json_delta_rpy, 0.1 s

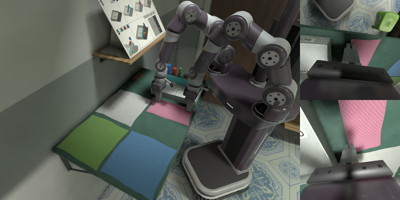R 420 -209 26, 10 9 -99, 69 71 13, 2. L 281 -75 28, 10 10 -99, 70 70 14, 2. Base. Camera 698 573 704, -21 -74 -64, -96 29 -1

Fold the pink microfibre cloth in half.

{"right": {"position": {"x": -0.1, "y": 0.0, "z": -0.5}, "grip": 0.00}, "left": {"grip": 0.00}}
